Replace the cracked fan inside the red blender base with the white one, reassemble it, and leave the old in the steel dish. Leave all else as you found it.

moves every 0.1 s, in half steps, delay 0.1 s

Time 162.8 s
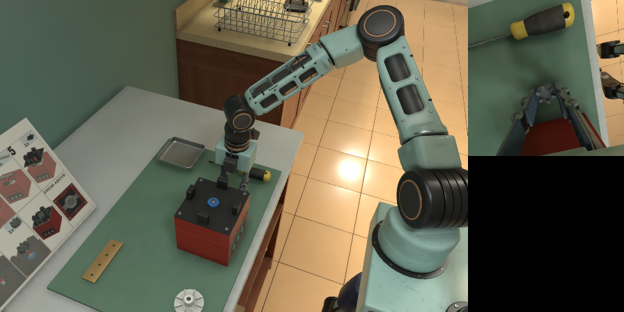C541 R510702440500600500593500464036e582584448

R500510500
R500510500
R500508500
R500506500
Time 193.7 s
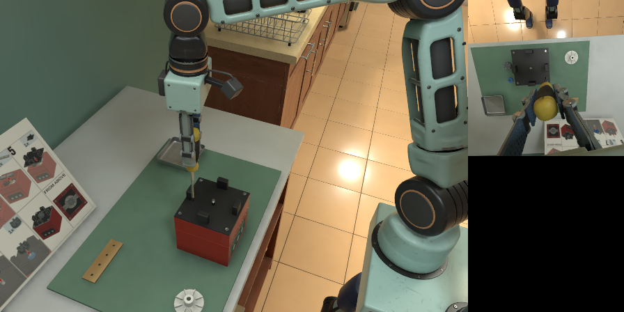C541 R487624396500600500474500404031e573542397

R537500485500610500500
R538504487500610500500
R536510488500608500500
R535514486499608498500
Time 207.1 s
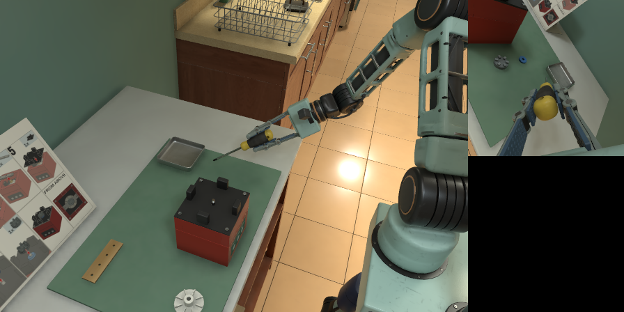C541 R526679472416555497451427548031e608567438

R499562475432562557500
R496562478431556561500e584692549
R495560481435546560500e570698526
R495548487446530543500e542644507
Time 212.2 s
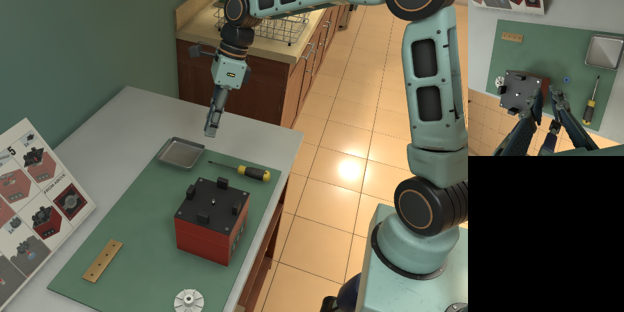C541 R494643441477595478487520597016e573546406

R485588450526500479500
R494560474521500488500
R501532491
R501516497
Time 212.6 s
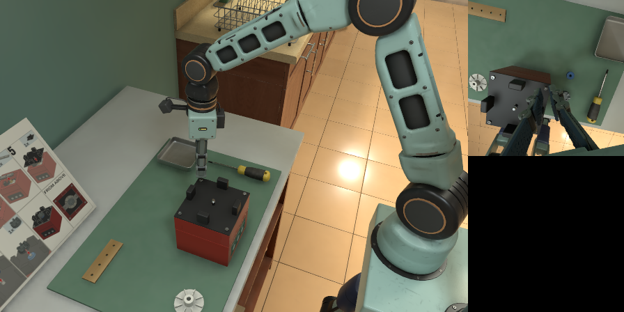C541 R488666427499600499489501599016e559550401

R500506500500500500500
hold
hold
hold
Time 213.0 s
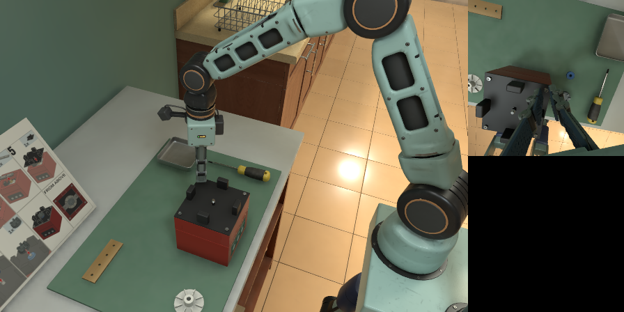C541 R488668426500600500490500599016e558550401

R500502500
R502506499
R502510499
R501510502
R500512500
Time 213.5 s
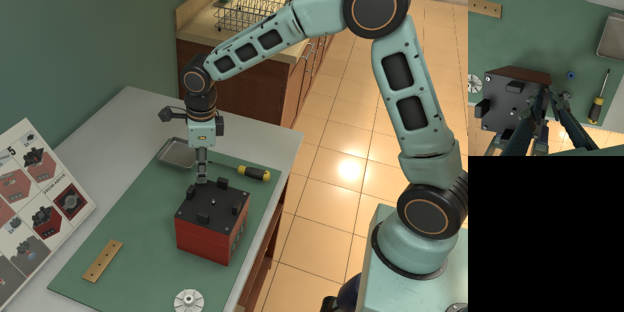C541 R488669426500600500489500599016e557551401

R500510500
R500508500
R500506500
R500500500
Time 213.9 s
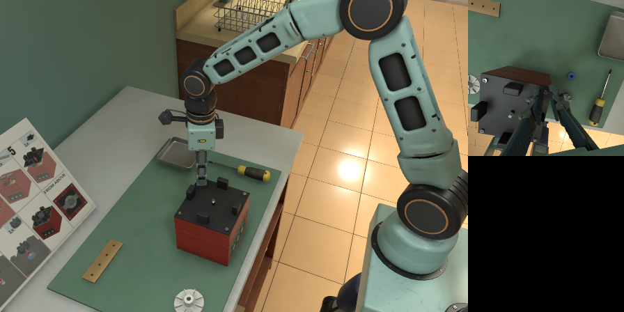C541 R488671426500600500489500599016e556551401

hold
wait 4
R500500500500500500485
hold
R500502500
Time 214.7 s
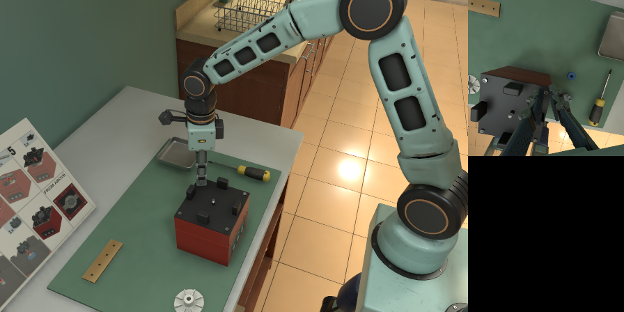C541 R488671426500600500489500599014e556551401

hold
hold
R500502500500466500500
R500502500500416500500
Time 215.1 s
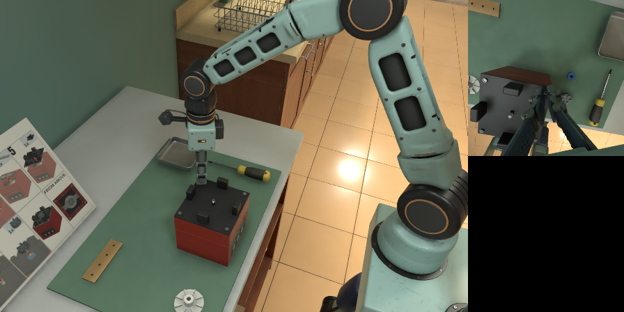C541 R488671426500600500489500599008e556551401

R500502500500390500500
R500502500500384500500e515508533
R500502500500382500500
R500500500500384500500
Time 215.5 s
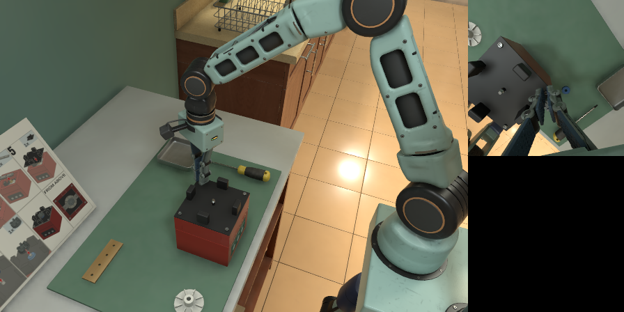C541 R488671426500600500425500566008e559552406

R500500500500382500500e514514535
R500500500500382500500
R500500500500382500500
R500500500500382500500e513518540
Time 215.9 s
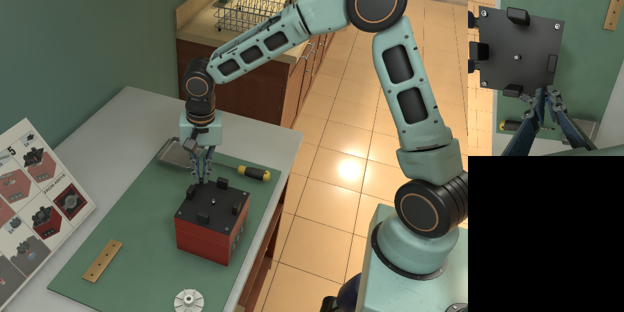C541 R488671426500600501400500495008e562555413

R500500500499384498500
R500500500499384498500
R502500499500382500500e515524539
R502500499498382501500
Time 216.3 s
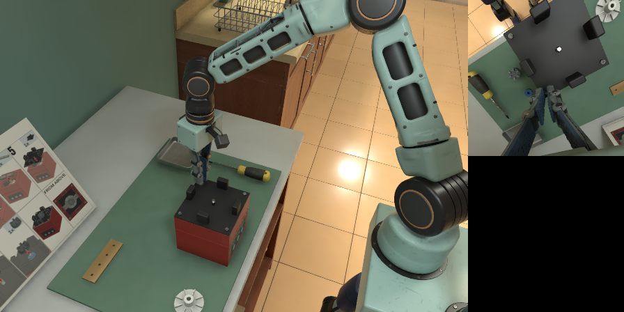C541 R488671426500600500450501413008e564559421

R502500499498382501500
R500500500500384500500e513530538
R500500500500384500500
R500500500500384500500
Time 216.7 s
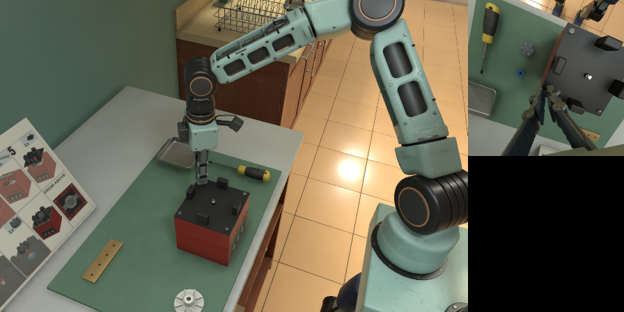C541 R488671426500600500537500407008e568565429

R500500500500384500500e511536534
R500500500500384500500
R500500500500384500500e509538533
R500500500500384500500
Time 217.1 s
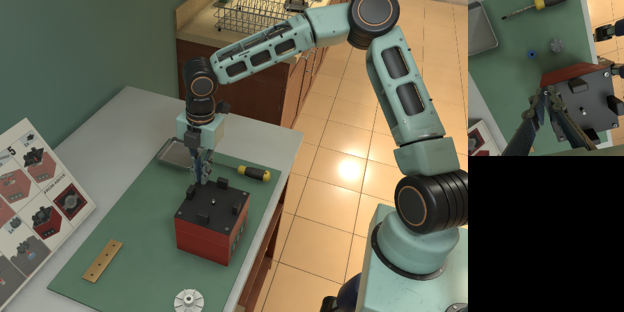C541 R488671426500600500595500470008e570572436

R500500500500382500500
R500500500500382500500e508540527
R500500500500384500500
R500500500498382501500
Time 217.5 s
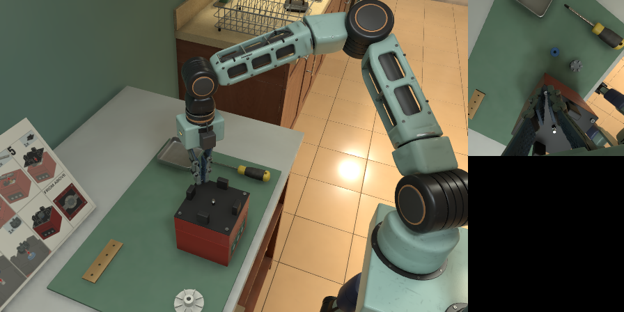C541 R488671426500600501584499555008e571580443

R500500500498382501500e504538522
R500500500500384500500
R500500500500418500500
R500500500500466500500
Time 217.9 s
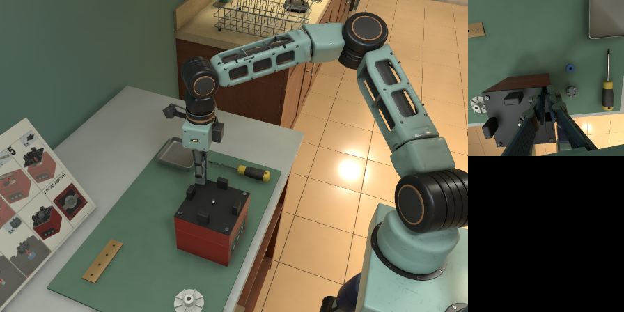C541 R488671426500600500510500600008e572588447

hold
hold
R500500500500550500510e501492497
R500498500500600500508
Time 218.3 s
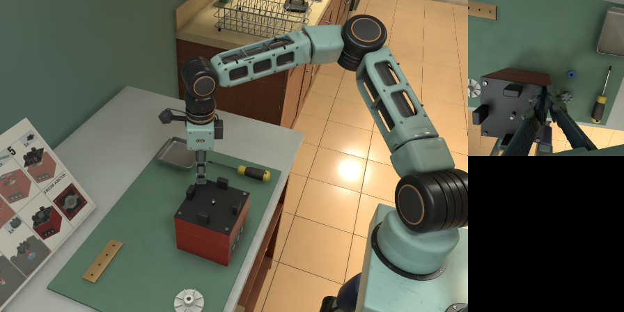C541 R488671426500600500495500600007e572589447

R500498500500616500500
R500500500500616500500e499466481
R502500499500616500500
R500500500500618500500e498466477
